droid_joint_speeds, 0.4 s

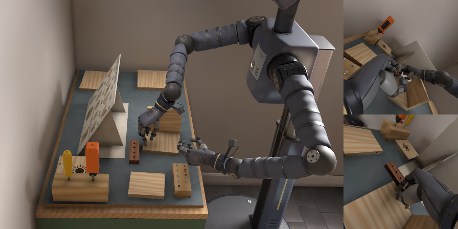R joints 73 9 -100 85 37 -57 69, 548 92 64, 2 2 -100, 91 42 3, 4, tips 15 32 124, 16 59 125, 6 44 74, -10 40 66, -22 39 59. L joints -16 72 -35 117 64 34 73, 410 223 159, 34 -94 0, -94 -34 0, 10, tips 18 -29 107, 18 -65 108, 6 -43 74, -10 -40 66, -21 -40 59. Torso joints 800. Base. Camera 641 1447 1093, -11 -83 -55, -99 8 8

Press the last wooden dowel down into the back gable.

[0.05, 0.02, 0.03, 0.06, 0.04, -0.05, -0.02, 0.88, 0.000, 0.000, 0.000, 0.000, 0.006, 0.000, 0.000, 0.000, 0.000, 0.000, 0.000, 0.000, 0.000, 0.000, 0.000, -0.01, 0.00, 0.00, 0.01, 0.00, 0.00, -0.01, 0.90, 0.000, 0.000, 0.000, 0.000, 0.000, 0.000, 0.000, 0.000, 0.000, 0.000, 0.000, 0.000, 0.000, 0.000, 0.000, 0.000, 0.000, 0.000, 0.000]
